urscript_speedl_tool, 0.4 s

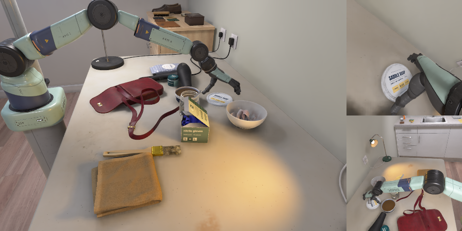R 219 465 880, 2 100 -3, 100 -2 5, 96, tips 15 -30 112, 21 122 113, 4 124 113, -12 125 110, -30 121 88. Camera 497, 0 56 83, 100 0 0

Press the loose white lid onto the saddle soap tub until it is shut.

speedl(in_tool([0.002, -0.002, 0.058, 0.00, 0.00, 0.00]), a=5)
rq_move(0)
set_thumb([0.000, 0.029, 0.017])
set_index([0.000, -0.015, 0.009])
set_middle([0.000, -0.010, 0.006])
set_ring([0.000, 0.000, 0.000])
set_little([0.000, 0.000, 0.000])
